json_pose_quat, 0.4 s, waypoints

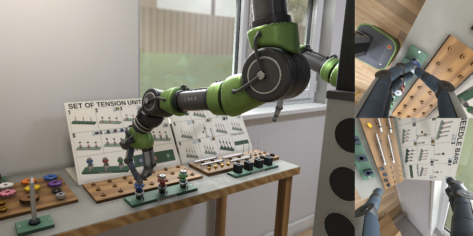R 456 -266 256, 69 -8 -72, 72 4 69, 126, tips 0 -75 146, 12 74 147, -12 74 147. L 380 319 83, 0 0 -100, 88 47 0, 1, tips 0 10 146, 12 -8 146, -12 -8 147. Base. Camera -420 669 423, 84 -50 -19, -51 -86 2
{"right": {"position": [0.456, -0.266, 0.256], "rotation": [0.295, 0.655, 0.656, 0.231], "gripper": 0.126, "thumb": [0.000, -0.075, 0.146], "index": [0.012, 0.074, 0.147], "middle": [-0.012, 0.074, 0.147]}, "left": {"position": [0.380, 0.319, 0.083], "rotation": [0.002, -0.514, -0.858, 0.000], "gripper": 0.001, "thumb": [0.000, 0.010, 0.146], "index": [0.012, -0.008, 0.146], "middle": [-0.012, -0.008, 0.147]}, "base": [0.000, 0.000, 0.000]}

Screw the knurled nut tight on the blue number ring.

{"left": {"position": [0.381, 0.318, 0.083], "rotation": [0.003, -0.379, -0.925, 0.001], "gripper": 0.000, "thumb": [0.000, 0.013, 0.146], "index": [0.012, -0.012, 0.146], "middle": [-0.012, -0.012, 0.147]}}
